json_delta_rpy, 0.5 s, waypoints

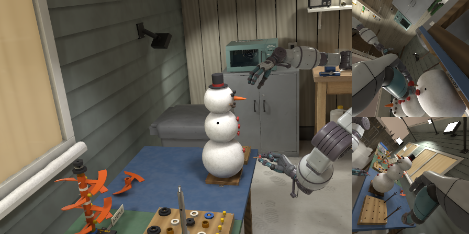R 718 -343 357, 46 32 -83, 33 80 49, 78, tips 21 9 153, 30 107 154, 6 107 154. L 653 109 86, 94 9 32, -2 98 -20, 7, tips 22 -39 153, 24 -77 155, 9 -56 79. Base. Camera 484 1828 914, 31 -90 -32, -95 -30 -10

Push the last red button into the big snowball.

{"right": {"position": {"x": 0.5, "y": -0.5, "z": -1.4}, "rotation": {"roll": 0.0, "pitch": 0.1, "yaw": 0.0}, "thumb": {"thumb_x": 0.1, "thumb_y": -0.2, "thumb_z": 0.0}, "middle": {"middle_x": 0.1, "middle_y": -0.6, "middle_z": 0.0}}, "left": {"position": {"x": 26.5, "y": 11.0, "z": -2.4}, "rotation": {"roll": 1.3, "pitch": -2.9, "yaw": -0.8}, "grip": 0.00, "thumb": {"thumb_x": 1.0, "thumb_y": -4.0, "thumb_z": -1.0}, "index": {"index_x": 0.0, "index_y": 5.0, "index_z": -1.0}, "middle": {"middle_x": 0.0, "middle_y": -0.1, "middle_z": 0.6}}, "base": {"forward": 0.1, "left": 0.1, "turn_left": 0.0}}
